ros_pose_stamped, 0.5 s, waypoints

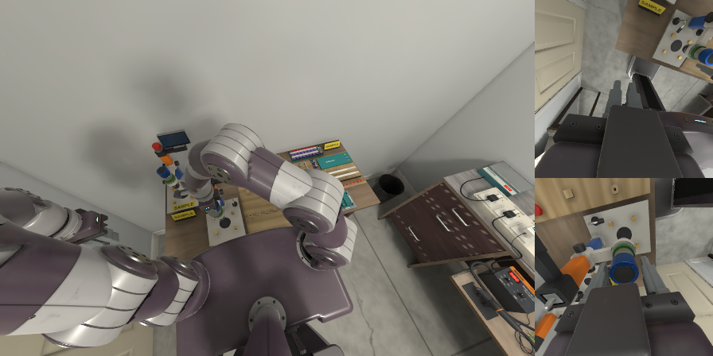R 332 117 244, 2 -1 -100, -100 2 -2, 58. L 231 373 416, 1 0 -100, 14 -99 0, 13. Base. Camera 6 -16 926, 50 -14 -86, -27 -96 0
right_pose: {position: {x: 0.3319, y: 0.1169, z: 0.2439}, orientation: {x: -0.699, y: 0.715, z: -0.010, w: 0.006}}
right_gripper: {position: 0.0577}
left_pose: {position: {x: 0.2310, y: 0.3726, z: 0.4162}, orientation: {x: 0.998, y: 0.070, z: 0.002, w: 0.001}}
left_gripper: {position: 0.0127}
base: {forward: 0.0000, left: 0.0000, turn_left: 0.000}

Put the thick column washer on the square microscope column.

right_pose: {position: {x: 0.3337, y: 0.1044, z: 0.2801}, orientation: {x: -0.700, y: 0.715, z: -0.009, w: 0.005}}
left_pose: {position: {x: 0.2309, y: 0.3724, z: 0.4162}, orientation: {x: 0.998, y: 0.070, z: 0.002, w: 0.001}}
